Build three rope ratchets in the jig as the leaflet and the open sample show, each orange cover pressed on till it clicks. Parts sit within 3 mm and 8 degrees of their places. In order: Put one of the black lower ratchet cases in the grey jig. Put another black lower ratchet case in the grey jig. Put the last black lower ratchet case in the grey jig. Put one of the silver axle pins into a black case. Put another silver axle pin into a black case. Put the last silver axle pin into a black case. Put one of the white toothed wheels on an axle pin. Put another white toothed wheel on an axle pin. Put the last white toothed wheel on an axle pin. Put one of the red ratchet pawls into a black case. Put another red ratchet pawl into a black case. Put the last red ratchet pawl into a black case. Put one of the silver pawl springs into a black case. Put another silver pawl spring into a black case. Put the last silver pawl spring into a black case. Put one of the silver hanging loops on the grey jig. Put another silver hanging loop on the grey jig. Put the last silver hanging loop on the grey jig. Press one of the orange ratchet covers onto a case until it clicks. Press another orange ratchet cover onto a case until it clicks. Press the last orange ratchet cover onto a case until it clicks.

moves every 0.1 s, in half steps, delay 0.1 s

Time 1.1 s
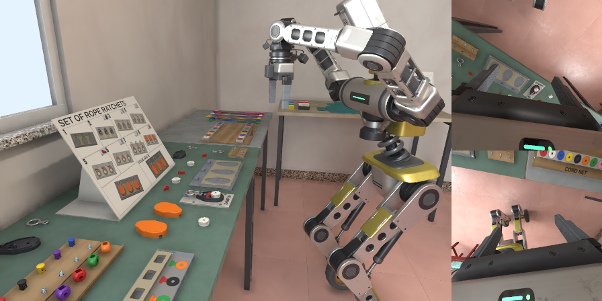C519 R563533585500600500483500599110e609494638 L541544491500600500517500401110e592502442

hold
B502500504
B506500515
B512500530
L499502497 B517501544
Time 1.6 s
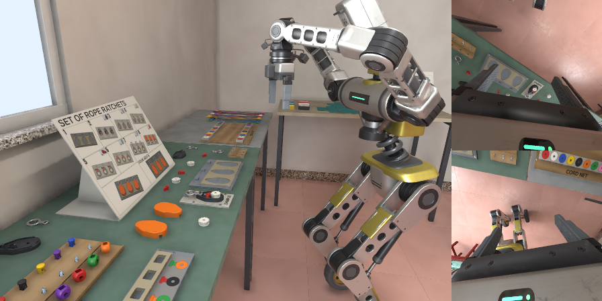C519 R560533583500600500481500598110e607494637 L541543488500600500519500402110e593502441

R497500496 B522501556
B526502565
L499500497 B529502571
B530502574
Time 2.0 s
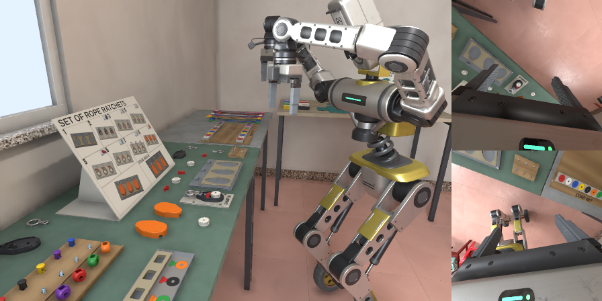C519 R543533564500600500464500593110e582494627 L540544467500600500536500407110e599502431

B529502574
R500500500 B528502571
B525501564
B521501554
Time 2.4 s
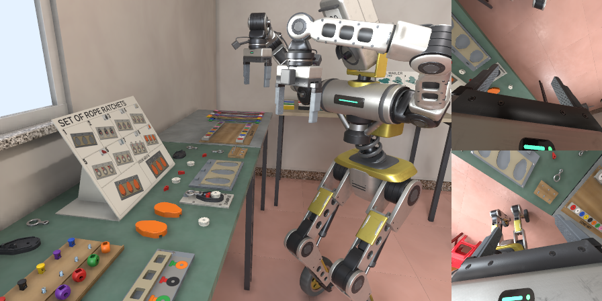C519 R527533537500600500445500583110e551494607 L545544442500600500555500417110e610502419

B516501542
L501498503 B511501528
R501500503 B505500513
L498500503
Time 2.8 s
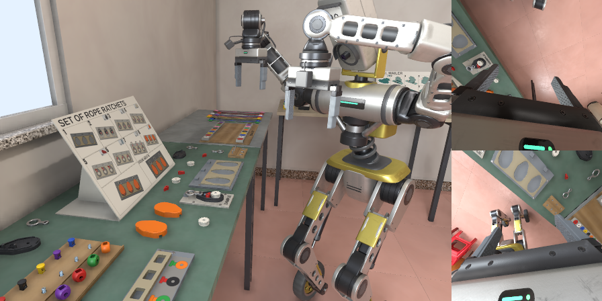C519 R521533522500600500436500577110e535494592 L549544429500600500564500423110e618502413

hold
hold
R500500500
hold
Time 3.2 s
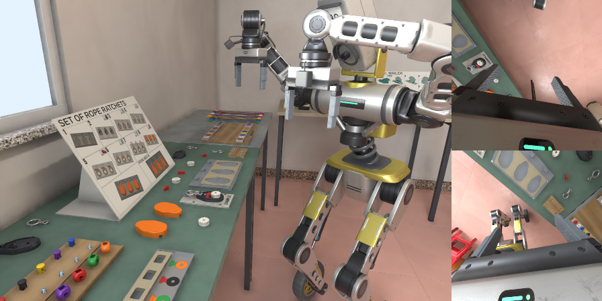C519 R521533522500600500436500577110e534494592 L549544430500600500564500423110e618502414

hold
hold
R495512513500514500460
R484526532500530500460
R471546560500554500470
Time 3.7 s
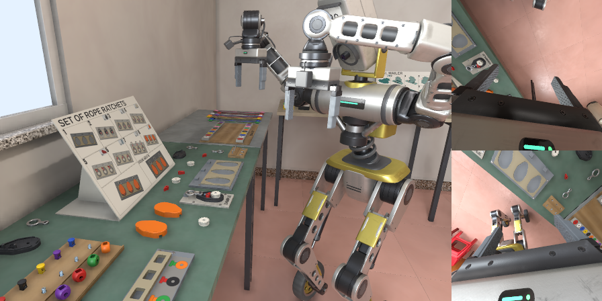C519 R520534523500600500439500579093e534495593 L549544430500600500564500423110e618502413

R462562580500576500500
R458570591500586500500
R458570591500586500500
R458560571502576501500
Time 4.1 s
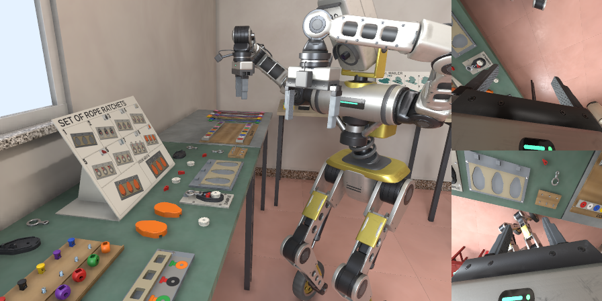C519 R513546539500600499484501599063e533510606 L549544430500600500564500423110e618502413

R459546546502564501500e482588515
R461538533503556499500e497546510
R458538529503556499500e523494517
R443540521502566501500e519468506
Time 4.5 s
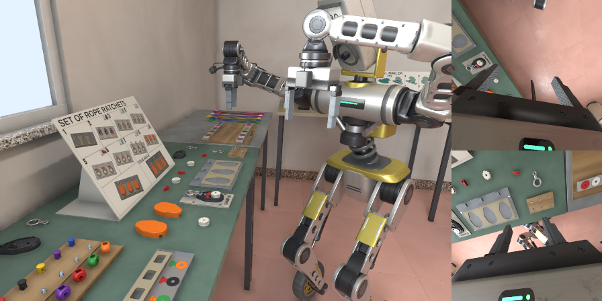C519 R503558551501600500538500593063e532529612 L549544430500600500564500423110e618502413

R423542507502576501500e491486491
R418540495500574500500e474490476
R429530488500560500500e480460470
R440518480499548502500e486434463
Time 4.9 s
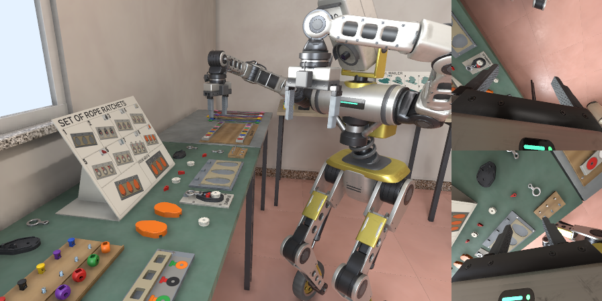C519 R490566552501600500575499566063e530526610 L549544430500600500564500423110e618502413

R445514476499542502500e485428453
R437520477499546502500e482432442
R414532477499562502500e466442421
R395546483499574502500e450470413
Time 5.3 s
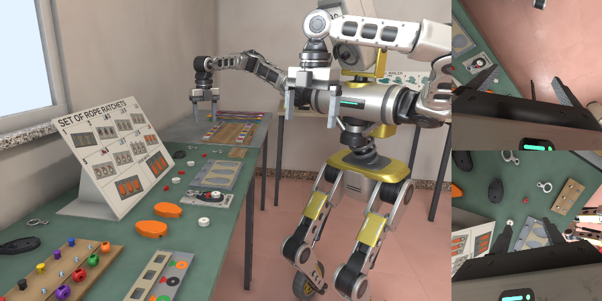C519 R477570548501600500594499535063e527511600 L549544430500600500564500423110e618502414

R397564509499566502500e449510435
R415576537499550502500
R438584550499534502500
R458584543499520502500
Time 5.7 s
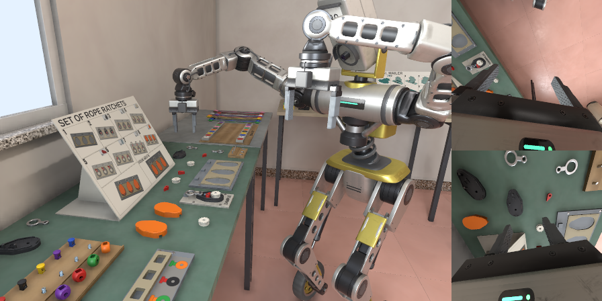C519 R457582550500600501599500489063e517511586 L549544430500600500564500423110e618502413

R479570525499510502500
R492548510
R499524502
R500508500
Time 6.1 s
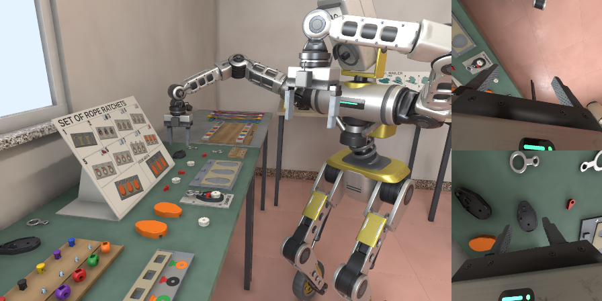C519 R451597556500600500598500479063e513518585 L549544430500600500564500423110e618502414

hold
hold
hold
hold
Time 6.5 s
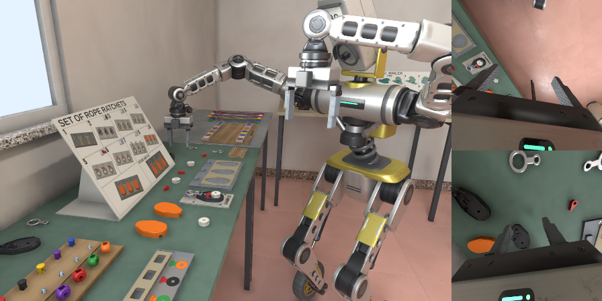C519 R451598557500600500598500480063e513518585 L549544430500600500564500423110e618502414

R500488500
R500476500
R500462500
R500454500
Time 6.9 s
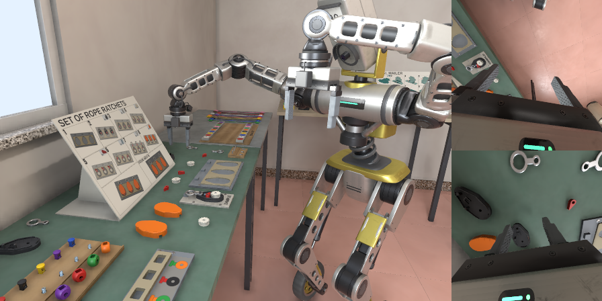C519 R451596556499600500598501480063e513517585 L549544430500600500564500423110e618502414

R500458500
R500470500
R500486500
hold
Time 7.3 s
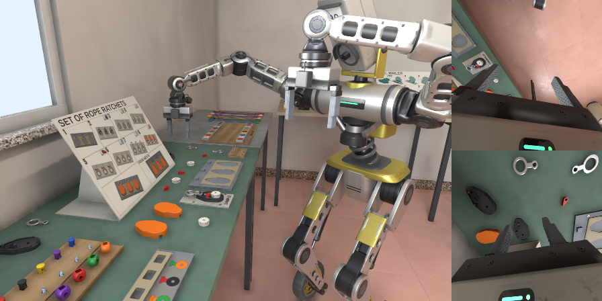C519 R451587557499600500598501480063e515514586 L549544430500600500564500423110e618502414

hold
R502484492490502510500
R504468484480504523500
R505466482475506529500e543522579
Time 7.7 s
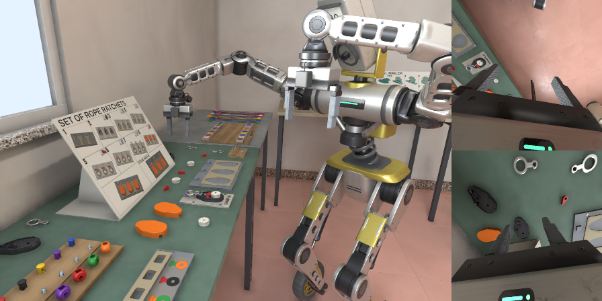C519 R451586556497600498598502479063e516514588 L549544430500600500564500423110e618502414

R504472480475506529500e540540577
R504476477475504529500e539538565
R502478471471500532500e542516551
R504482468468500533500e545494539
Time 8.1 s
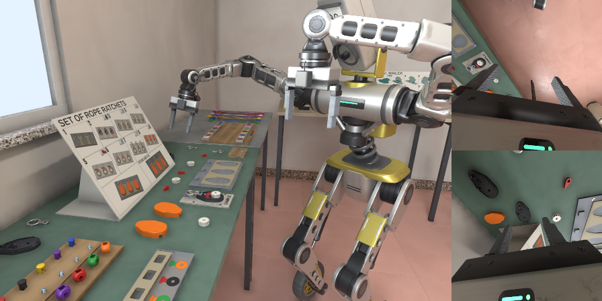C519 R452579552475595480594519473063e525520603 L549544430500600500564500423110e618502413

R505482466465500533500e547480531
R509482464457498536500e550486533
R510482462448498540500
R510486466451498535500
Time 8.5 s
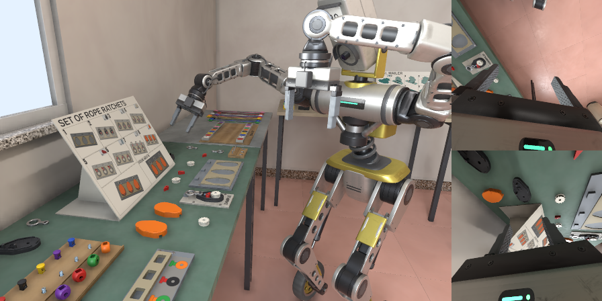C519 R454575543451573452587536466063e538518613 L549544430500600500564500423110e618502413

R508490473462500527500
R505494475469500522500
R506494476470500520500
R506494473471498518500
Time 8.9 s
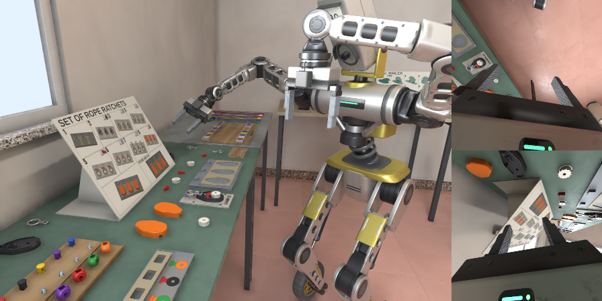C519 R456573537439546435579541455063e541524617 L549544430500600500564500423110e618502413

R503496470478496515500
R501496466482496513500
R502496464485496510500
R500498459489492508500
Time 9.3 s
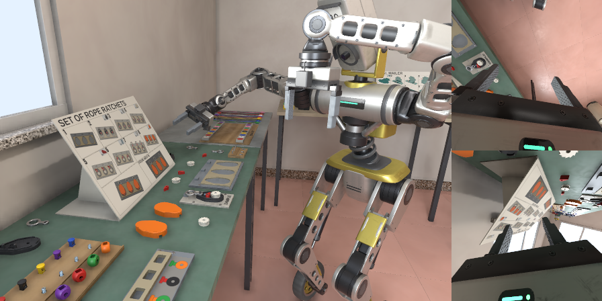C519 R456572531437530429576542450063e541534619 L549544430500600500564500423110e618502413

R498500455492492507500e480552491 Le500500500
R495504451499484502500e472546484 Le500500500
R498514442522468489500e457522469
R505520441543456480500
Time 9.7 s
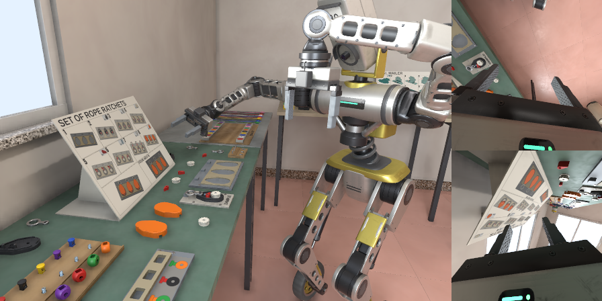C519 R456572522441523422578542454063e536544617 L549544430500600500564500423110e618502413

R512524458557456472500
R519522483566460468500
R527516506578468468500
R536508522588476469500e440460423
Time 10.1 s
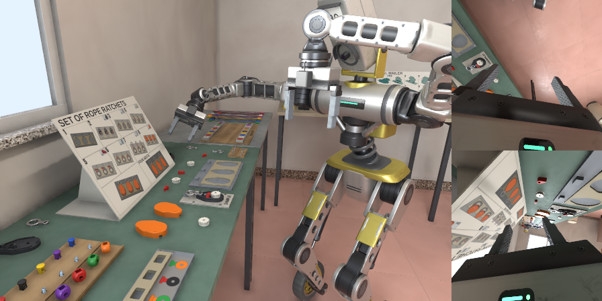C519 R458576513474561425593536496063e523542606 L549544430500600500564500423110e618502413

R543500538595484473500
R542490548594490479500
R536490543576496487500
R525490530552498492500e484464455
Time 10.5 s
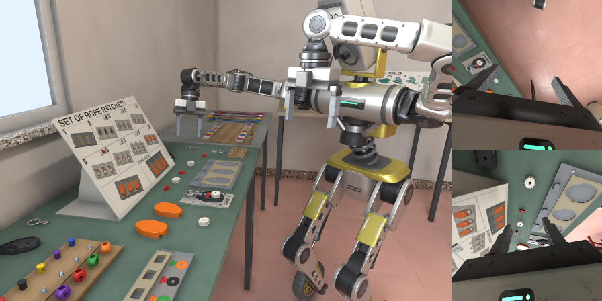C519 R466576520497597477597509524063e511533589 L549544430500600500564500423110e618502414

R514496517e492482477
R503500506507500499500e498494495
R501504503
hold
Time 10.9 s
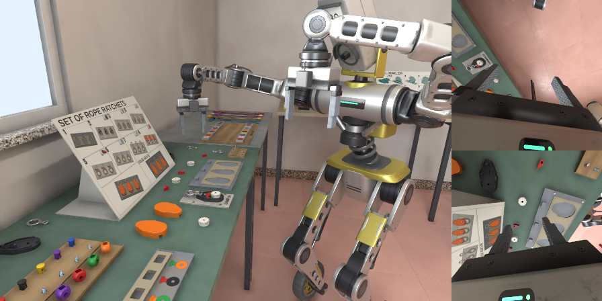C519 R469575524500600500597500526063e509529583 L549544430500600500564500423110e618502413

R500502500500506500500
R497504505500518500500
R494508515500540500500
R488514525498568499500
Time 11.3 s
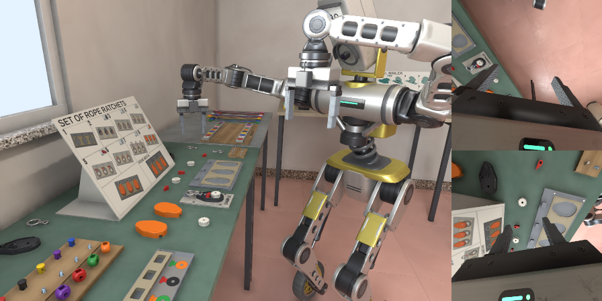C519 R469576524499600500598500520063e509529584 L549544430500600500564500423110e618502413

R484518532498590499500
R483520534500600500500
R482520536500604500500
R482522536500606500500e507504516
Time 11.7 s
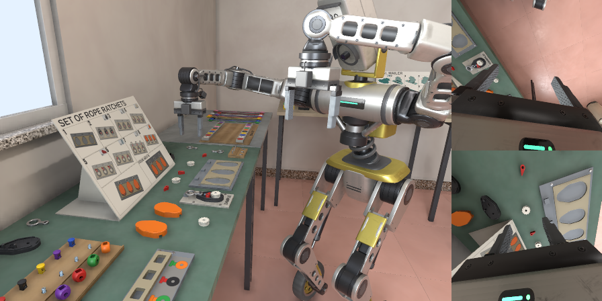C519 R466579530500600500592500462063e510532587 L549544430500600500564500423110e618502413

R482520536500606500500
R482518536500606500500
R481520538500606500500
R482522536500606500500
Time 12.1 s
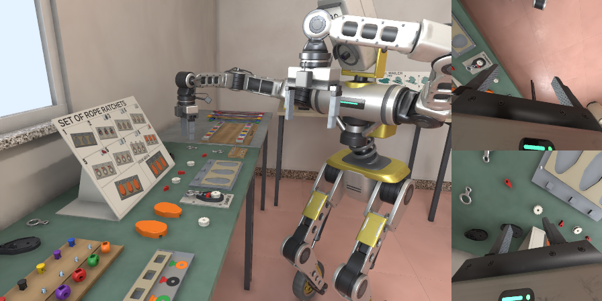C519 R462583538500600500539500408063e512533590 L549544430500600500564500423110e618502413

R483520534500606500500
R480518532500606500500
R475518528500604500500e497496496
R470516520500604500500
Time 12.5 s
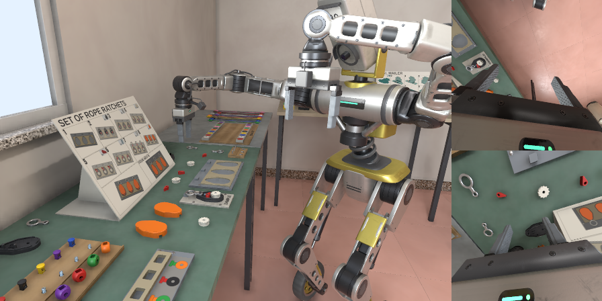C519 R458588546500600500463500407063e513535593 L549544430500600500564500423110e618502413

R464510512500606500500
R455508498501606498500
R448508487500602500500
R446516481502594501500
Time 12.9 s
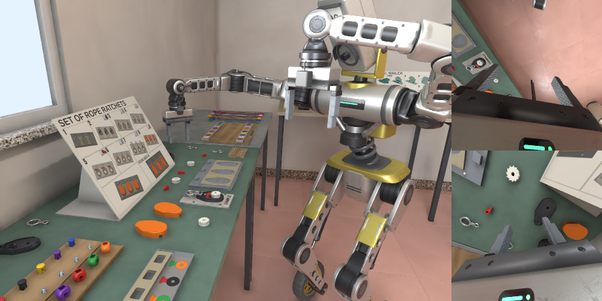C519 R451590548501600500408500460063e511534588 L549544430500600500564500423110e618502414

R456528485502578501500
R472536489500550500500
R487534495500524500500
R497520498
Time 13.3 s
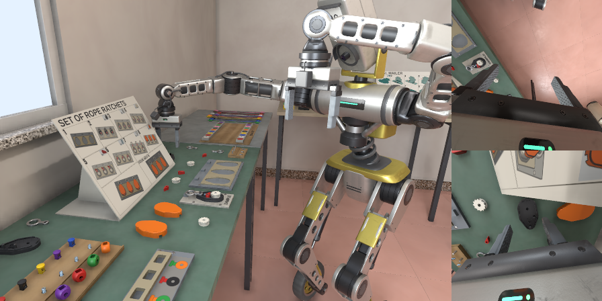C519 R441596545501600500401501515063e506535577 L549544430500600500564500423110e618502414

hold
hold
hold
R499514502
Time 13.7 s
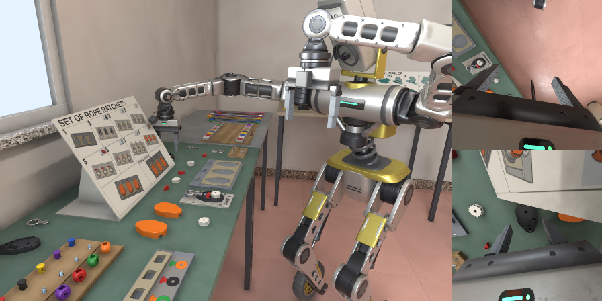C519 R441598545500600500402500518063e505536576 L549544430500600500564500423110e618502414

R498528503
R498534503
R499530502
R498524499
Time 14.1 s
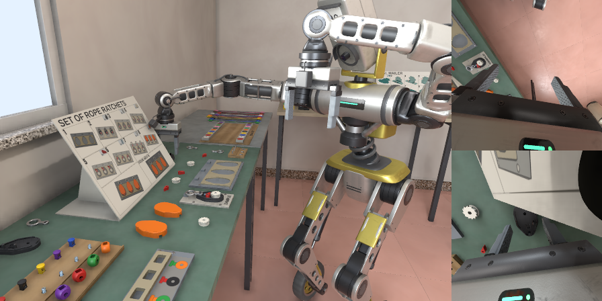C519 R441603545501600500402500518063e505538576 L549544430500600500564500423110e618502414

R500518500
hold
R500502500
hold
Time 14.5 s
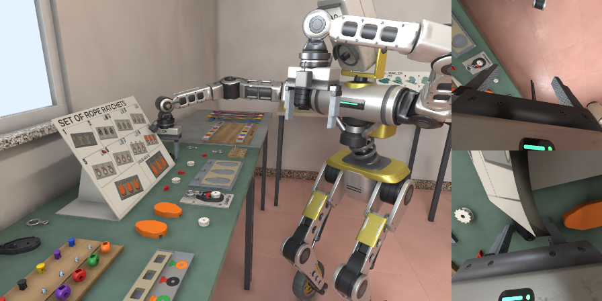C519 R441607545500600500402500518063e505540575 L549544430500600500564500423110e618502414

hold
R500500500500498500494
hold
R500500500500500500494
hold
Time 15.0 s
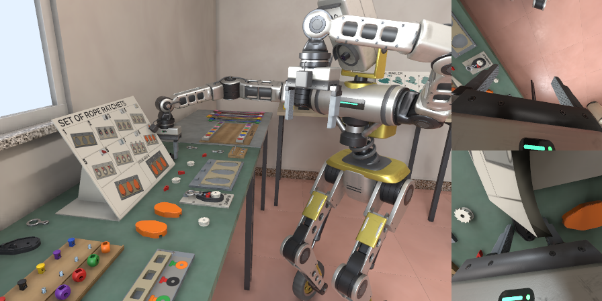C519 R441607545500600500401500517057e505540575 L549544430500600500564500423110e618502414

R500500500500500500494
hold
R500498500
R500484500
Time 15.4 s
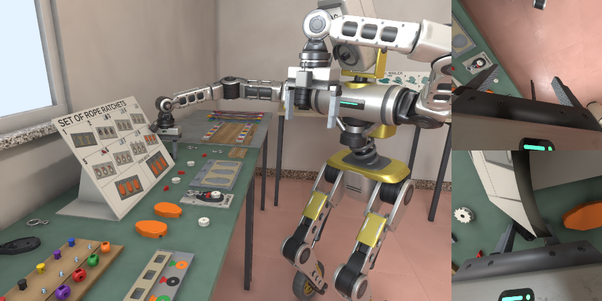C519 R441607545500600500401500517049e505540575 L549544430500600500564500423110e618502414

R502466501500500500494
R507440504500496500500
R520426509500488500500e515464531
R554434523503470499500e529474567
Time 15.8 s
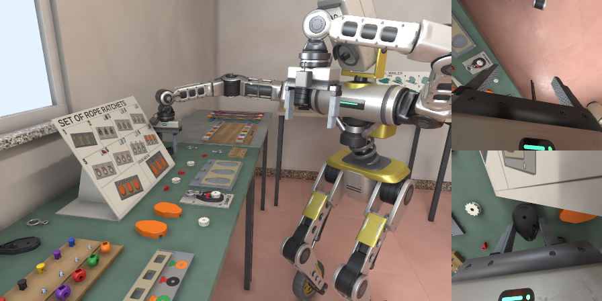C519 R442597546500600500401500515049e506537577 L549544430500600500564500423110e618502414

R586454534504450500500e545494596
R604476507506434501500
R609492465507422499500
R602498428509420500500
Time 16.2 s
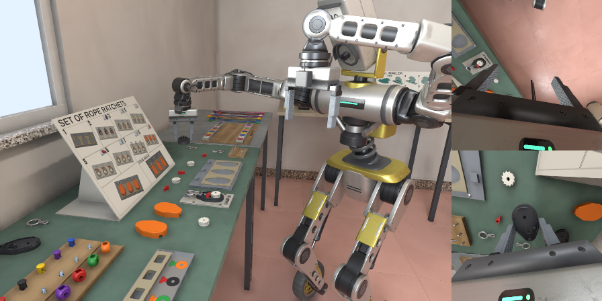C519 R460589548498600503403499476049e514535593 L549544430500600500564500423110e618502414

R590500408506422501500
R581502396505426503500
R576506391505430503500e474474451
R572508396503434502500
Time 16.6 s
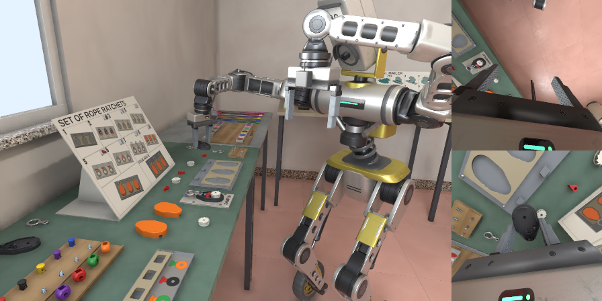C519 R478589529493600506430500428049e513534592 L549544430500600500564500423110e618502414

R568512403503438504500
R560528412501444503500
R552542424501452503500
R534546451501468503500
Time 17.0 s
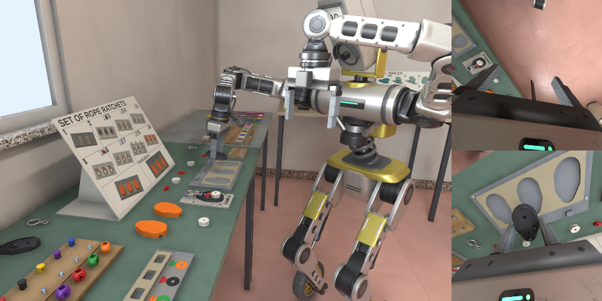C519 R492593509488599505468500405049e507530580 L549544430500600500564500423110e618502413

R516544475499484502500
R504528493
R500512500
hold
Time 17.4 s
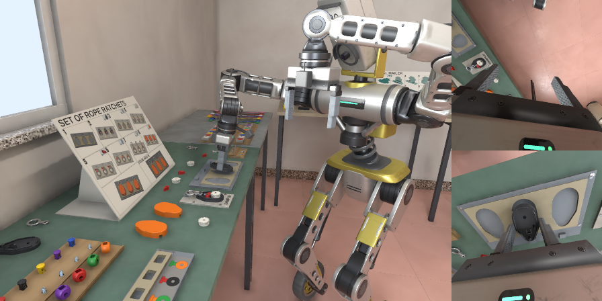C519 R495601504486599503478500402049e505532573 L549544430500600500564500423110e618502413

R500500500
hold
R501502498
R504506497
R504508497
R503510499
